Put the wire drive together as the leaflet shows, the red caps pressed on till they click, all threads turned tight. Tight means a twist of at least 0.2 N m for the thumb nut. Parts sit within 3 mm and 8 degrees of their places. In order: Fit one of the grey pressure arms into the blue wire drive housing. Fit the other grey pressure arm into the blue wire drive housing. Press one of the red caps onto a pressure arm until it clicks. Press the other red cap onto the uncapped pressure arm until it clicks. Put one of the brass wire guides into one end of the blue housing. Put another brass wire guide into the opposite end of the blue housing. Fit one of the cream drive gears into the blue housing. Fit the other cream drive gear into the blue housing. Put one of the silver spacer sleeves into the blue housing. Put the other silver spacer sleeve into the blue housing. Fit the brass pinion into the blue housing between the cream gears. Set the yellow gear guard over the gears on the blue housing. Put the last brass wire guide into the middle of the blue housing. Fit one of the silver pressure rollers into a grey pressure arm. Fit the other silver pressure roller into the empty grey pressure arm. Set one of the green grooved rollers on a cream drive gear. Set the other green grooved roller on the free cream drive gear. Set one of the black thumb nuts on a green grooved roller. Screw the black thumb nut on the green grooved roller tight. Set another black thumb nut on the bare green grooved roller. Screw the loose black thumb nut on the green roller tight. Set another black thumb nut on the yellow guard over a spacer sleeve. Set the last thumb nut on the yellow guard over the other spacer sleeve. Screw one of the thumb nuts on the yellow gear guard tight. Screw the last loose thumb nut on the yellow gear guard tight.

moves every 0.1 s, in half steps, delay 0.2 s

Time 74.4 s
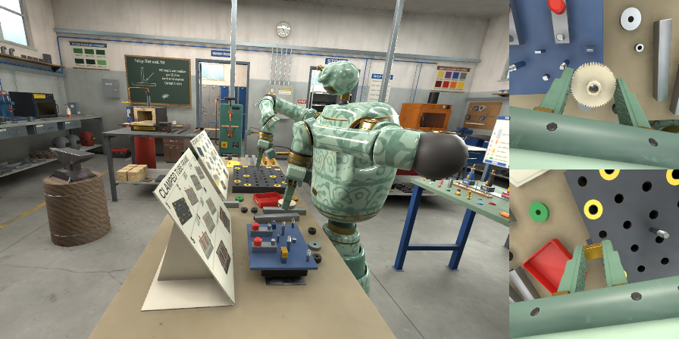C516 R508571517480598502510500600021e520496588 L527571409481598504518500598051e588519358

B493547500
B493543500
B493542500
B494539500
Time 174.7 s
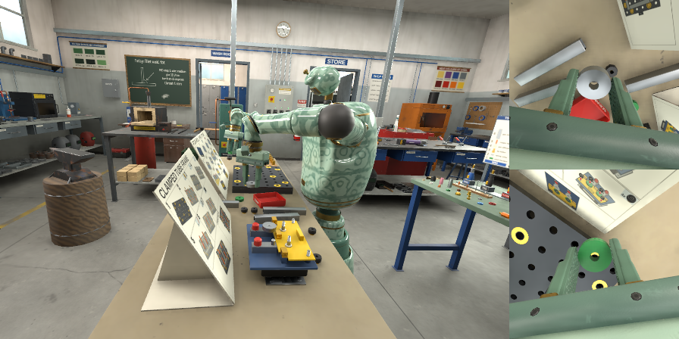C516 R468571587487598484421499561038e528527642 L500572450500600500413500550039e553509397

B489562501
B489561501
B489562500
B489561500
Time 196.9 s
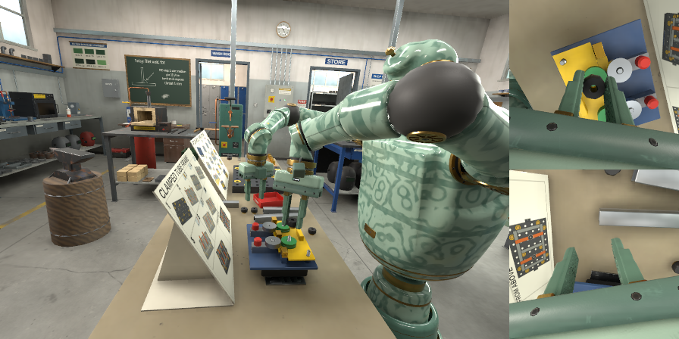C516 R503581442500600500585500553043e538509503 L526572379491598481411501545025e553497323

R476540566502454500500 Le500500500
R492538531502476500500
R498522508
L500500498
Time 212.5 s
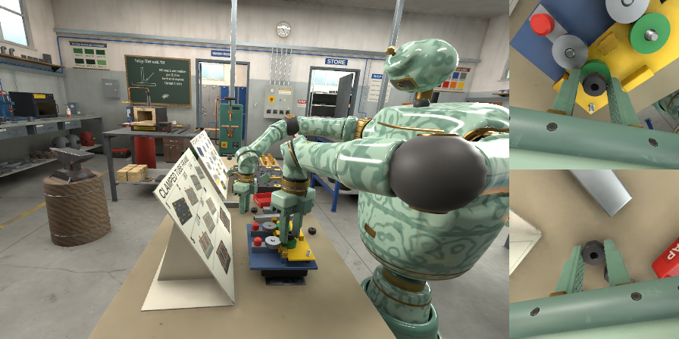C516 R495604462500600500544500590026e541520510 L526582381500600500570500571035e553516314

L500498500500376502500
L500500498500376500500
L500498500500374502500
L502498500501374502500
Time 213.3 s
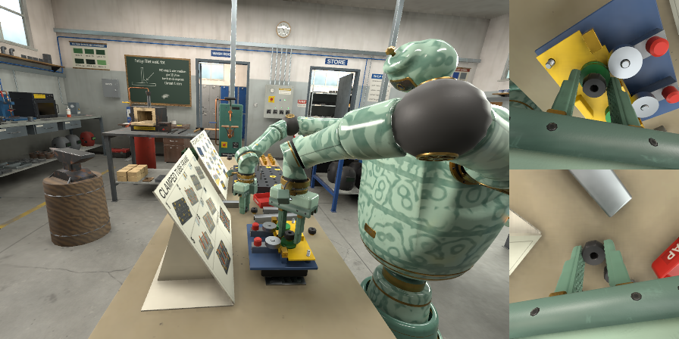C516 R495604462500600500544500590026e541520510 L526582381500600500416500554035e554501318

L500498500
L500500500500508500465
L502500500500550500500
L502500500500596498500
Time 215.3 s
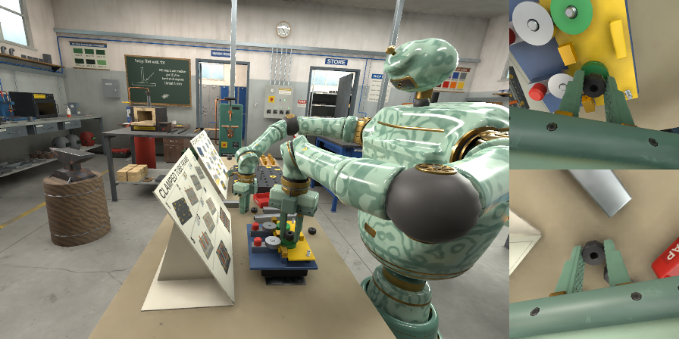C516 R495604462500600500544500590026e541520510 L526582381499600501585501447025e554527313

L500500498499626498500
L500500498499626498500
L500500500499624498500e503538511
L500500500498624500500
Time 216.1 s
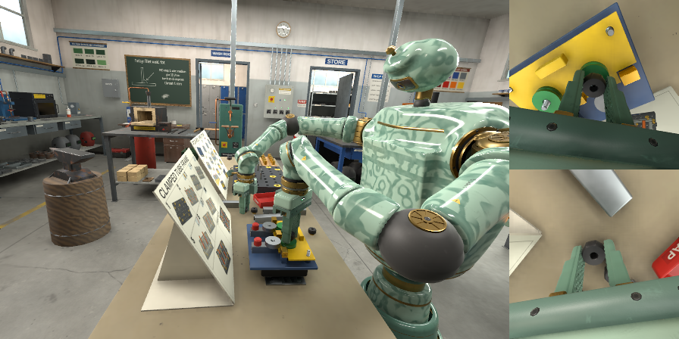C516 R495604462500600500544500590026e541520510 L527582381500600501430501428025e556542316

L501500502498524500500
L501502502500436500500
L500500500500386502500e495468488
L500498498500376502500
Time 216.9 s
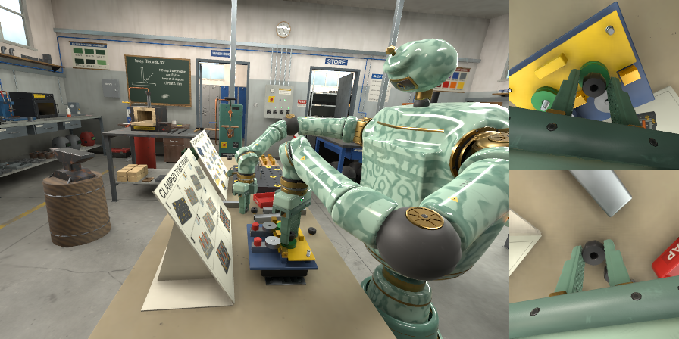C516 R495604462500600500544500590026e541520510 L526582381500600500438500421035e555540316

L502498500501374502500
L502498500501374502500
L502498500500376502500
L500498500500376500500
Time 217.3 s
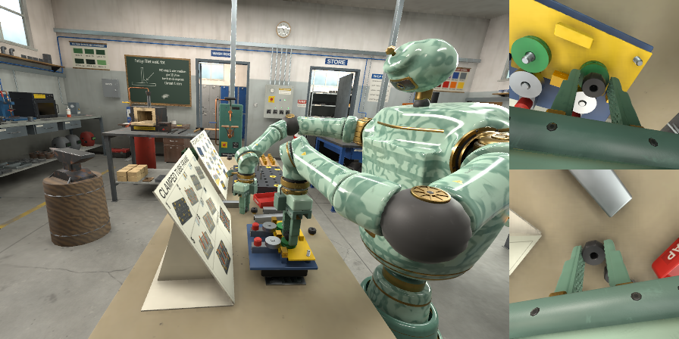C516 R495604462500600500544500590026e541520510 L526582381500600500535500406035e554533314

L500498500500374500500e499470498
L500498498500376502500
L502498499500376502500
L502498500501390502464
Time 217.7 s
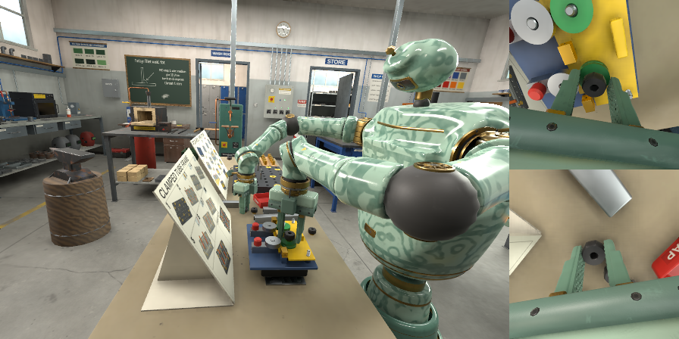C516 R495604462500600500544500590026e541520510 L526582381500600500595500468035e554525314

L502498500500470500500
L502500500500556498500
L502500500500602498500
L502500500500612498500
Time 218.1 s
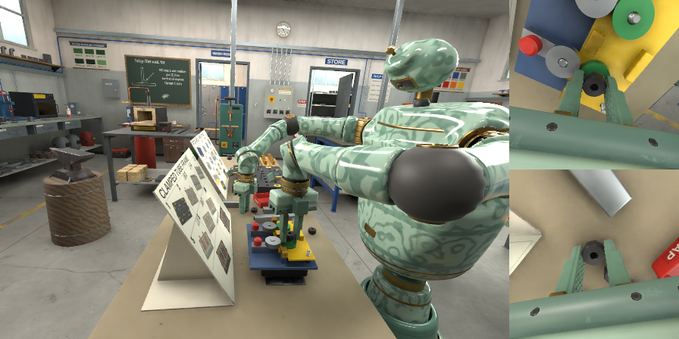C516 R495604462500600500544500590026e541520510 L526582381500600500595500531026e553520314

L502500500500612498500
L502500500500612498500e502538500
L502500500499612498500
L502500500499610498500
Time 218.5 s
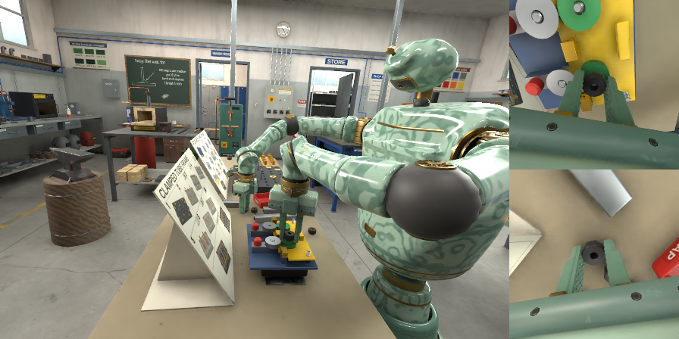C516 R495604462500600500544500590026e541520510 L526582381499600500590501457026e554526313

L502500500499612498500
L504500501499610496500
L504500501499610496500e504534509
L504500501499612498500
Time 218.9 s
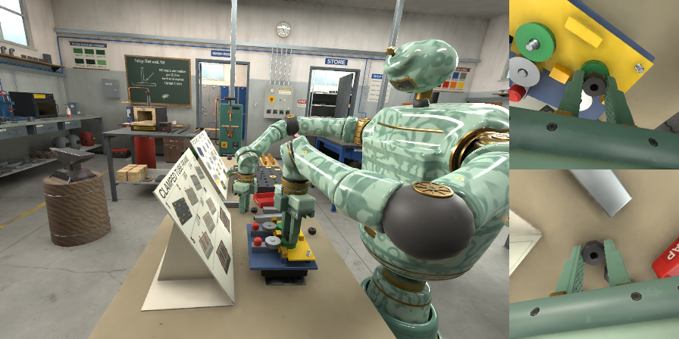C516 R495604462500600500544500590026e541520510 L526582381499600501532501405026e554533314

L502500500498612500500
L502500500498612500500
L502500500499616498500e503536511
L502500500499608498500
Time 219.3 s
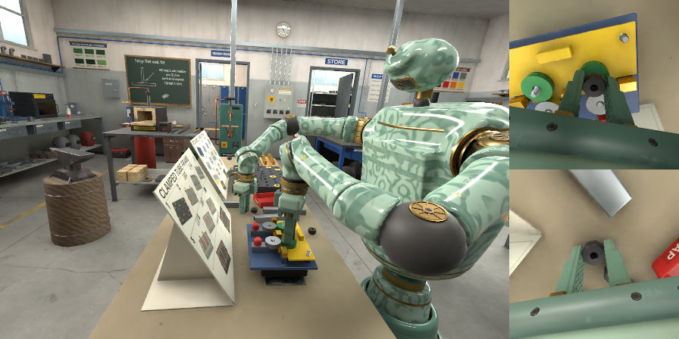C516 R495604462500600500544500590026e541520510 L526582381500600501456500410026e555540315

L502500500500568500500
L501500502500530500500
hold
hold
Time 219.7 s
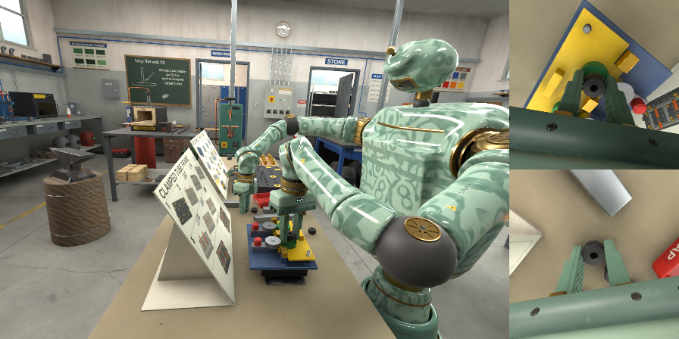C516 R495604462500600500544500590026e541520510 L526582381500600500410500457026e556545317

L502500500500546500500
L502500500500582500500
L501500502500566500500
hold
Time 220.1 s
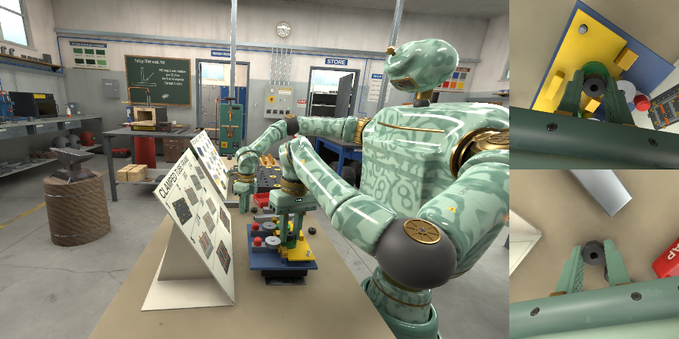C516 R495604462500600500544500590026e541520510 L526582381500600500407500462026e556546317

L502500500500508500500
hold
hold
L502500500500504500510
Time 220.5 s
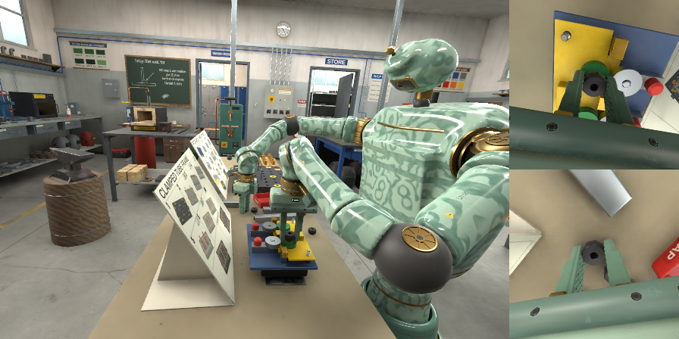C516 R495604462500600500544500590026e541520510 L526582381500600500400500497026e557549318

L502500500500504500507
R502496500 L500496500
R502478499500496500500 L500480500e496488501
R504456491500492500500 L501462496500498500500e490472498
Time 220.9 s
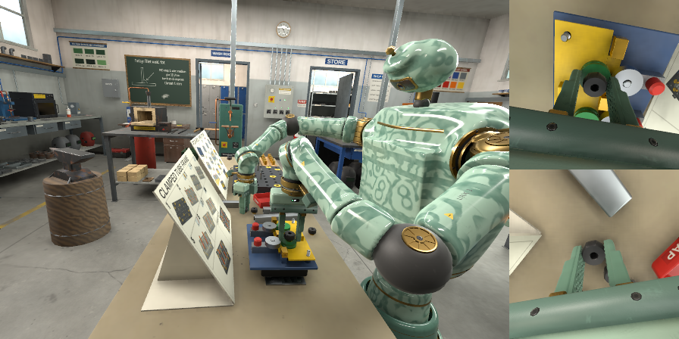C516 R495604462500600500544500590026e541520510 L527582381500600500400500498033e557549318

R517432463500480500500 L506448485500492500500
R530420435500466500500 L512444466500482500500
R542420411500452500500 L522456433500468500500
R550430397498444500500 L529474404500456500500
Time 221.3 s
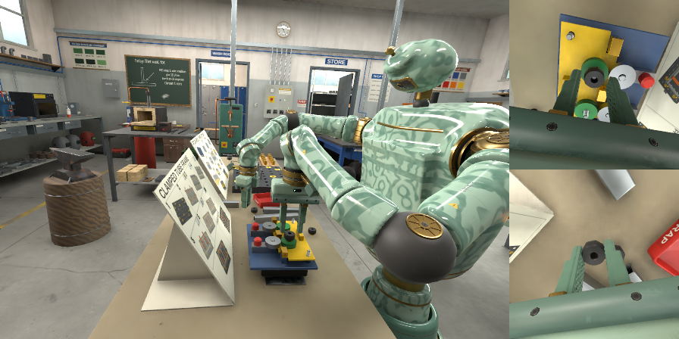C516 R496596459500600500538500593026e541516510 L527576380500600500400500497033e556544317

R553438391500438500500 L535490389500446500500
R553444389500436500500 L535502387500442500500
R554444387500434498500 L537508388500446498500
R554448387499436498500 L536512395499454498500
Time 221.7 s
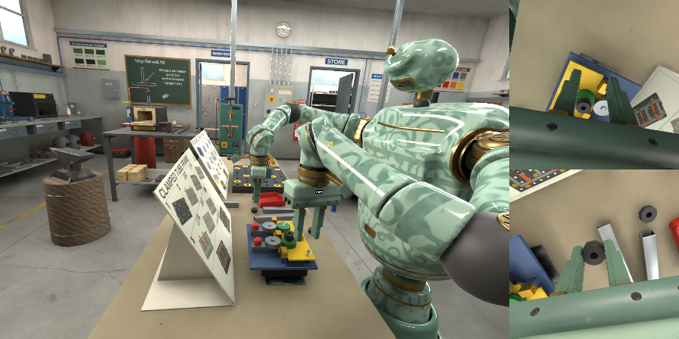C516 R507580437499600500494500600026e538506501 L533569360499600500407499463033e565535301

R554452387498438500500 L526510418498468500500
R553460391498444500500 L517506446498482500500
R549480401500456500500 L509502473500492500500
R541502417500468500500 L504500491
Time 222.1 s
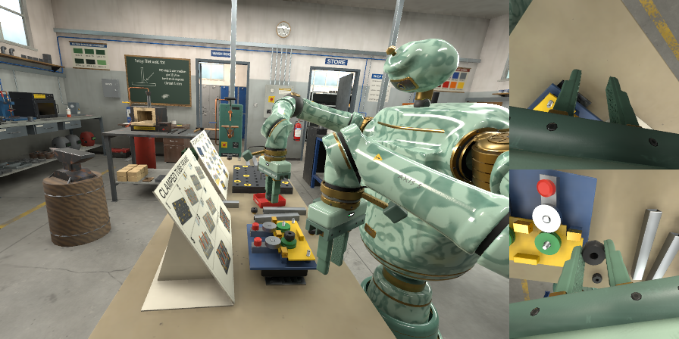C516 R519570414500600500451500587026e536499485 L539572341499600500421500438033e583533287

R524526450498480501500
R511536480498490501500 L500498502498500500500
R503530497498496500500
R502514500
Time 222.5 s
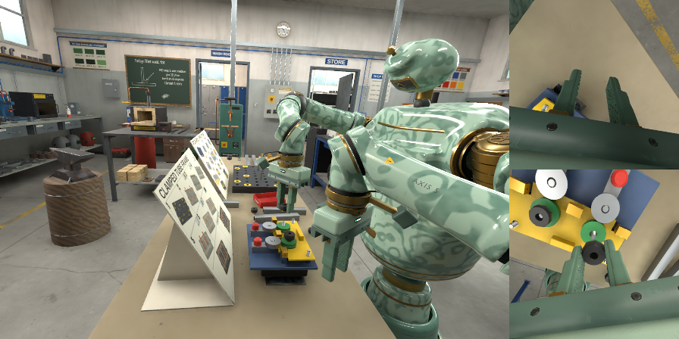C516 R526571400500600501434499575026e535499469 L540572338500600501423500437033e586533285

R500504500 L502500499
hold
hold
hold
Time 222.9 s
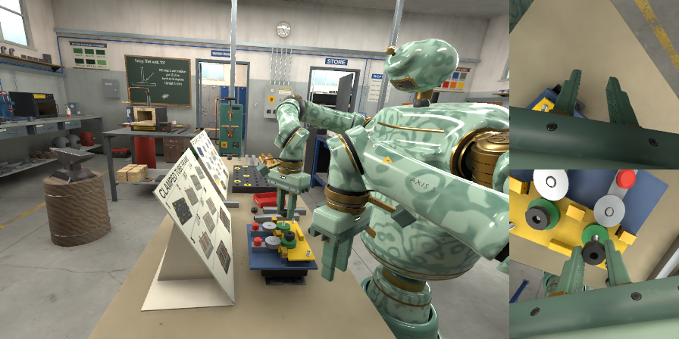C516 R526575399500600500433500574026e535502469 L540572339500600500423500437033e586533285

R501506502
R501512504
R501516504
R500516502
R502520500
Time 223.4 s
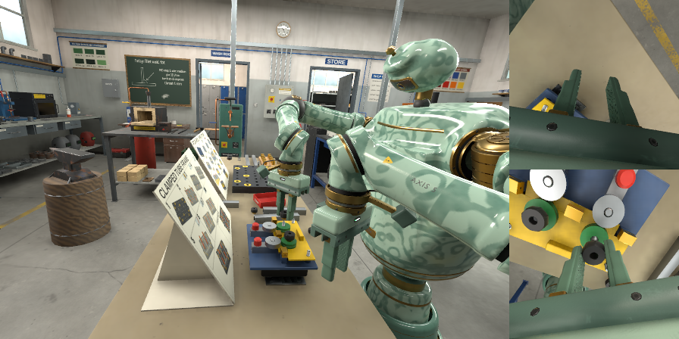C516 R526576399500600500433500574026e535502469 L540572338500600500423500437033e586533285

R502522500
R502516500
hold
hold
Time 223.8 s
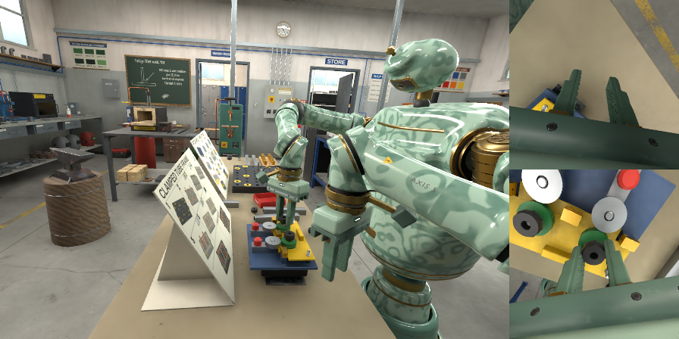C516 R526580399500600500433500574026e534505469 L540572338500600500423500437033e586533285

R502502500500550498500
R502502500500600498500
R502502499500624498500
R502502499500626498500
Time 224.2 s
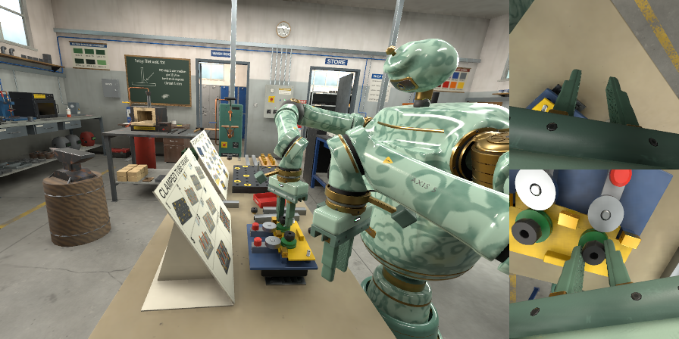C516 R526581399500600500442500581026e534505468 L540572338500600500423500437033e586533285

R500502498499626498500e496522501
R500502498499626498500
R500502498499626498500
R500502498499628498500
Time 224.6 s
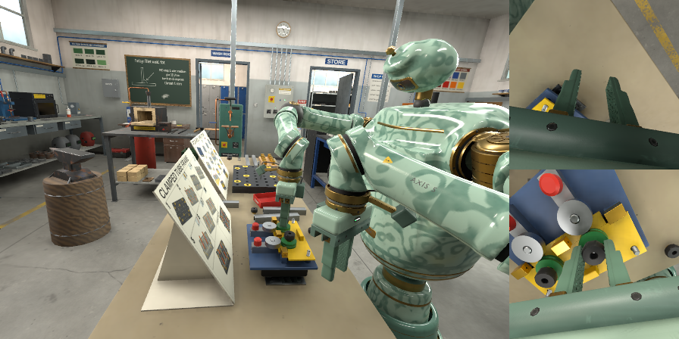C516 R526581399499600500527500596026e533508469 L540572339500600500423500437033e586533285

R500502500499626498500
R500502500497626497500
R498502500497628497500e496530507
R498502500499626498500
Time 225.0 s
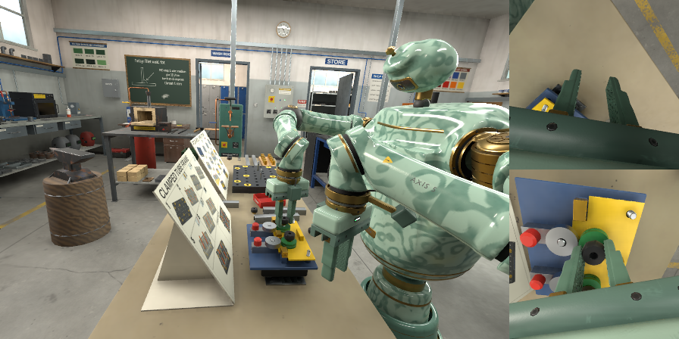C516 R525581399499600501596501529026e533511469 L540572338500600500423500437033e586533285

R498502500499626498500
R500502502499626498500
R500502502499626498500
R500502502499628498500
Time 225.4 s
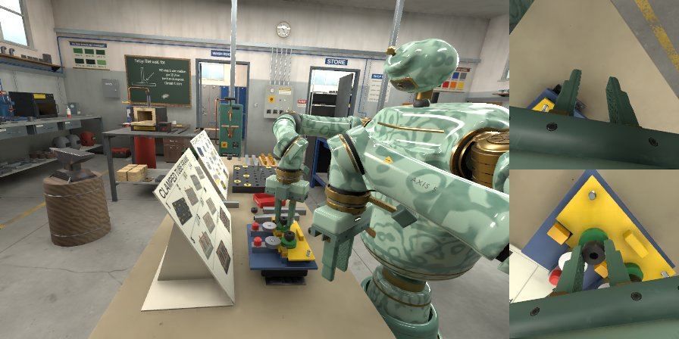C516 R525581399499600500583501444026e532516470 L540572339500600500423500437033e586533285

R500502502499626498500e501536506
R500502502499628498500 Le500508502
R500502502498628500500
R500502502498626500500
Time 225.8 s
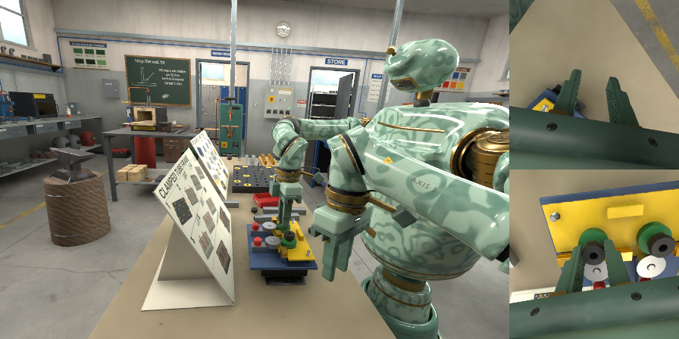C516 R525581399500600500507501400026e532521471 L540572338500600500423500437033e586533285

R501502502498626500500
R501502502498626500500
R501502502498626500500
R501502502498628500500
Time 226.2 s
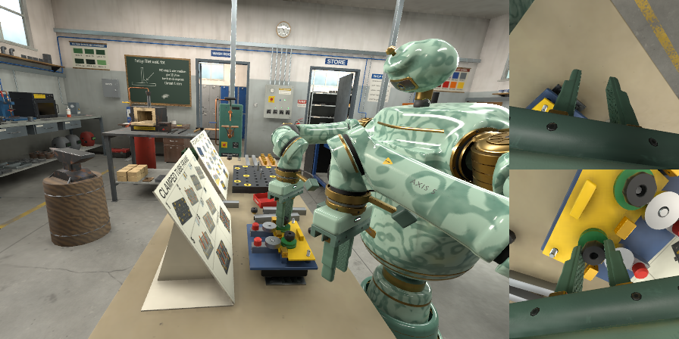C516 R525581399499600501427500431026e532527471 L540572338500600500423500437033e586534285

R501502502498626500500
R501502502498612500510
R502500500498528500500
R500500498498436500500e498490500
